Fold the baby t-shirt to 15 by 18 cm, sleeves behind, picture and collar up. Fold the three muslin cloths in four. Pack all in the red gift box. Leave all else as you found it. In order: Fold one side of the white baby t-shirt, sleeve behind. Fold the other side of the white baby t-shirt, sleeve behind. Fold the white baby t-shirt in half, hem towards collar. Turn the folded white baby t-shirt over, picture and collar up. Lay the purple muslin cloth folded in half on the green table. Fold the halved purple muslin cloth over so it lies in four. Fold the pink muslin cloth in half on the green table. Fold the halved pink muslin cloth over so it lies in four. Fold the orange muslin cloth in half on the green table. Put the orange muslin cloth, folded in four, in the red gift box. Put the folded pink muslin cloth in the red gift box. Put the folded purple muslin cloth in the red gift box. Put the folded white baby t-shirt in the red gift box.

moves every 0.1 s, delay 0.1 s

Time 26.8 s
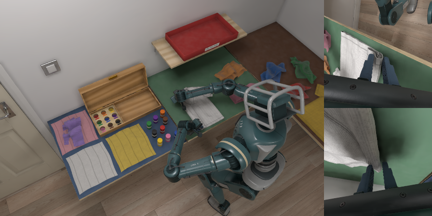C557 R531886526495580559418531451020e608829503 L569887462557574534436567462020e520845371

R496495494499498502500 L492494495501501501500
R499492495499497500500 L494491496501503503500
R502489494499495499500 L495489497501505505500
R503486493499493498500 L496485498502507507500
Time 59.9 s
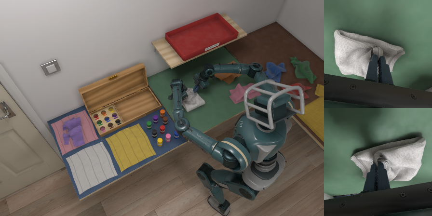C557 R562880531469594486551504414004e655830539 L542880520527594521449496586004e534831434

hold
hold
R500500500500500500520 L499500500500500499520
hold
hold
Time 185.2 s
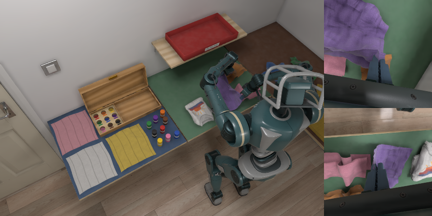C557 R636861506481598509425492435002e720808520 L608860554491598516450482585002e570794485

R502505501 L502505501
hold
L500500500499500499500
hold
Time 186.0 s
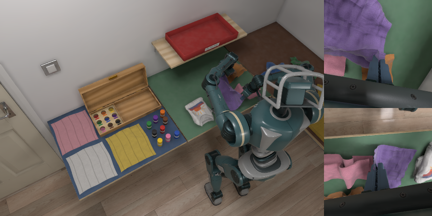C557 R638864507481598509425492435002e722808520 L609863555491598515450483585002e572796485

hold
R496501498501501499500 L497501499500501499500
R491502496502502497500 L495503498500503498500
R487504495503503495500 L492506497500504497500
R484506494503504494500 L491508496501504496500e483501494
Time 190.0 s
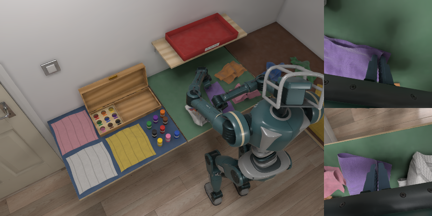C557 R605888494530593522420537452009e659821507 L587889548532594511466500594010e550816472

hold
hold
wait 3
R496500498 L499498501
R491500497 L498496501
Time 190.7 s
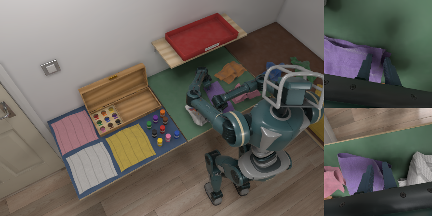C557 R605888494530593522420537452020e659821507 L588889548532594511466500594026e550817472

R488499495 L496494501
R487498495 L496493500
R489497496 L496491499e495492499
R492495497500500501500 L496489498
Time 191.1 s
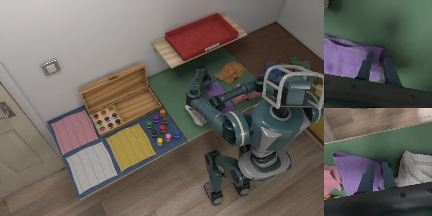C557 R601888492530593522420537452020e655821504 L586887548532594511466500594026e549815472

R495492498500500502500 L496488498501500501500
R496489498499500502500 L497488497501500501500
R496486499499500503500 L497487497501500502500
R497483499498500504500 L496485497502500502500
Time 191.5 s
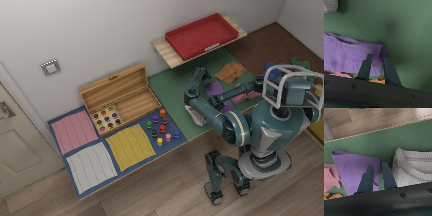C557 R598885491528594521419535452020e654820504 L585882547532594512466499594026e546812471

R498480499498500505500 L497483496502500502500
R498479499498500505500e506489509 L497483496502500502500
R499483500499500504500 L498486496502500502500
R500487500499500503500 L498491497501500502500
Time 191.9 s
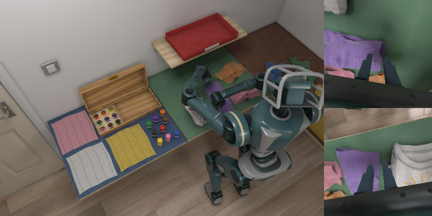C557 R597877491521596519417528451020e656816507 L583875546528595515466495594026e542808469

R500493500 L499495499
hold
hold
hold
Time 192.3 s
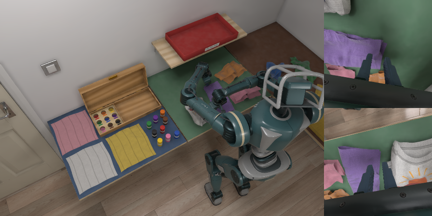C557 R597873491519597518417525451020e657815509 L583872545527595516466493594026e541806468

R503499501499497501522 L499499498500500499516
R507498502499493503500 L498498497
R511497504498490505500 L498498495499500499500
R513497504498487507500 L499497493498501499500
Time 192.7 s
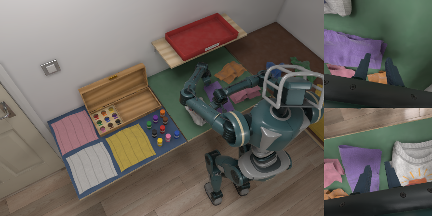C557 R598873491516597518419523447034e660814510 L582872544528595516466494594037e540806467

R514497505498486507500 L499497492498501498500
R514497505498486506500 L499497490
R514498505498486506500 L500498488499500499500e492495493
R513498504498486506500 L502498488499500499500
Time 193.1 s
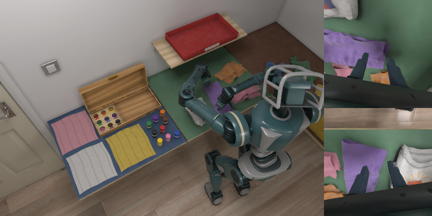C557 R604872494503598517429514431042e671814516 L582870541530594514467497594042e538806465

R513498504498485506500 L503498488499501498500
R513499505498485505500 L504499487
R513499506499486505500e526495507 L504500486499501499500
R512499505499486505500 L505500485
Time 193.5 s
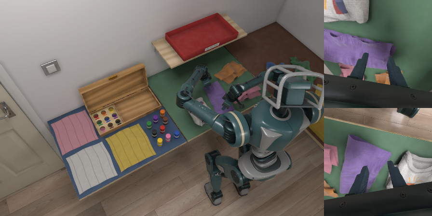C557 R610871496491599514445506417042e684814520 L583870536532594513468498595042e534805462

R512499505499485505500 L506500485499501499500
R512500505499485505500 L507500485
R511500505499485504500 L508500486499501500500
R511500505499485504500 L508500485499501500500
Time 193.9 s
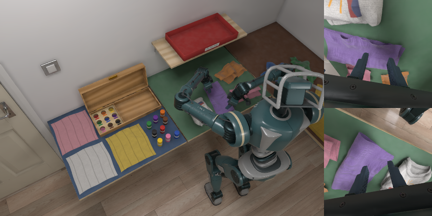C557 R615871498481598510464502407042e695812522 L585870529533594511469499595042e532805459

R512501506499485505500 L510501483
R512503507500484505500 L511503481500501500500
R512505507500483504500 L513505478e494498492
R512507506500483504500 L515506476500501500500
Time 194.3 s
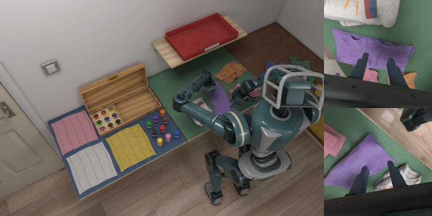C557 R620871500473596503486499401042e707812522 L589870522533594510470500595042e529805456

R512509506500484504500 L516508475500502500500
R510510505500485504500 L516510475
R506511504500487503500 L515511475499501499500
R503511502501489502500 L515512476499501499500
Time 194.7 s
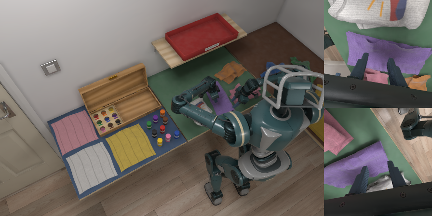C557 R625875503467594496511499401042e717813520 L596874511533594510472499596042e528805453

R501513502501492501500 L515515478500502500500
R500515502500494500500 L514518480
R499514502500496500500 L511516485500501500500
R498510501500498500500 L508512490e502503502
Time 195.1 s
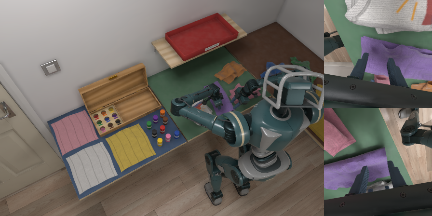C557 R626881504466594492524500403042e718815519 L602880502533594509474500596042e527809452

R499505501 L504506495500501500500
L501502498
hold
hold
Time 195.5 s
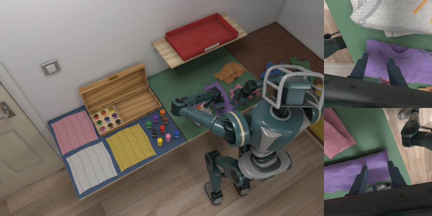C557 R625883504466594491526500403042e717816519 L604883499533594509475500597042e528810452

R500502500 L500502501
R499504501 L499504502
R498507502 L499507502
R498509502 L499508502
